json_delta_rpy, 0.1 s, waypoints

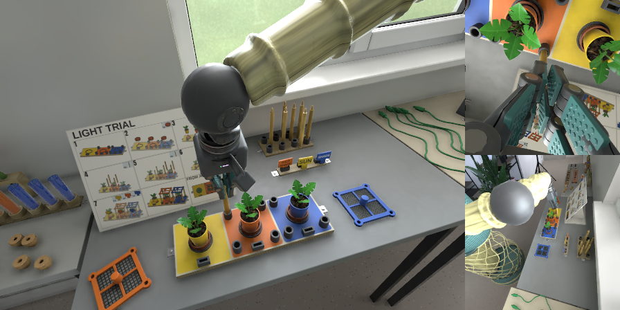R 765 45 160, 22 -10 -97, 43 90 1, 4. Base. Camera 491 210 517, 61 -44 -66, -64 -77 -8

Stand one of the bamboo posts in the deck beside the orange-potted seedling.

{"arm": {"position": {"x": -0.3, "y": 0.5, "z": 0.4}, "rotation": {"roll": 0.1, "pitch": 0.2, "yaw": 0.0}, "grip": 0.16}, "base": {"forward": -0.1, "left": 0.0, "turn_left": 0.0}}
